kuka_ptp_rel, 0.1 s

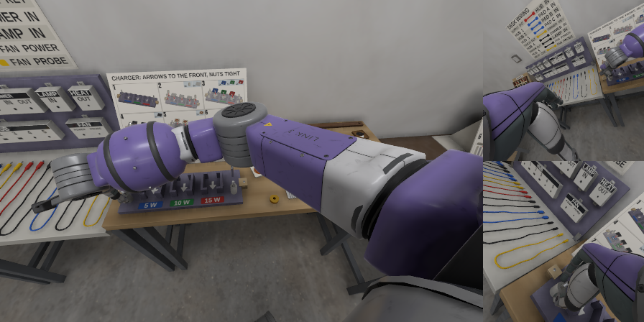R joints 97 2 -93 77 37 -79 85, 556 99 50, -1 -2 -100, 100 -6 -1, 13, tips 15 27 124, 16 67 125, 7 43 69, -10 41 62. L joints 125 116 -46 138 112 -95 27, 240 360 377, 0 0 -100, -100 0 0, 96, tips 15 12 123, 21 -106 124, 4 -106 125, -13 -107 122. Torso joints 441. Base. Head -32 49. Camera 149 -41 502, 56 -35 -75, -53 -85 0

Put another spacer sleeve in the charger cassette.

R: PTP_REL {A1 1.63, A2 1.47, A3 0.17, A4 2.77, A5 1.47, A6 -1.30, A7 0.38}
R: GRIP(16.6)
L: PTP_REL {A1 -0.02, A2 -0.03, A3 0.02, A4 0.05, A5 -0.01, A6 0.00, A7 0.07}
